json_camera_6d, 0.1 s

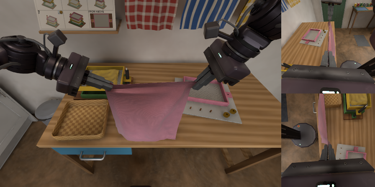R 172 -27 377, -34 55 76, 0 -81 58, 2. L -99 -25 376, 84 31 44, 1 82 -58, 2. Base. Head 0 47. Camera 596, 0 -68 -73
{"right": {"position": [0.172, -0.027, 0.377], "rotation": [-0.939, -0.197, -0.281, -0.003, -0.814, 0.581], "gripper": 0.002}, "left": {"position": [-0.099, -0.025, 0.376], "rotation": [0.536, -0.490, -0.688, 0.005, 0.816, -0.577], "gripper": 0.002}, "base": [0.000, 0.000, 0.000], "head": [-0.001, 0.820]}

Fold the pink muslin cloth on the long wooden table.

{"right": {"position": [0.172, -0.033, 0.404], "rotation": [-0.947, -0.181, -0.266, -0.002, -0.823, 0.568], "gripper": 0.000}, "left": {"position": [-0.100, -0.030, 0.402], "rotation": [0.538, -0.479, -0.694, 0.005, 0.825, -0.566], "gripper": 0.000}, "base": [0.000, 0.000, 0.000], "head": [-0.001, 0.820]}
